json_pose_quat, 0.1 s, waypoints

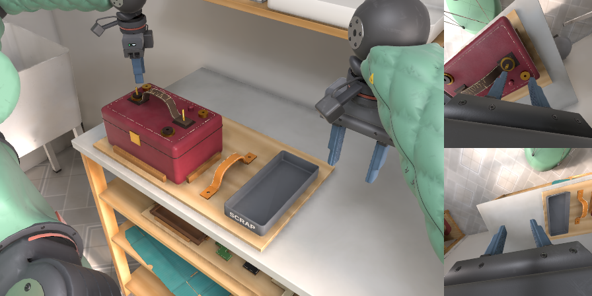R 503 -380 312, 0 0 -100, -16 99 0, 50. L 520 268 200, 0 0 -100, 59 81 0, 45. Camera 61 -595 708, 51 59 -63, 75 -66 -1
{"right": {"position": [0.503, -0.380, 0.312], "rotation": [0.001, 0.078, -0.997, -0.001], "gripper": 0.050}, "left": {"position": [0.520, 0.268, 0.200], "rotation": [0.001, -0.311, -0.951, -0.002], "gripper": 0.045}}

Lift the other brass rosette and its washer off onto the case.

{"right": {"position": [0.503, -0.381, 0.312]}, "left": {"position": [0.501, 0.256, 0.199], "rotation": [0.000, -0.561, -0.827, -0.002]}}
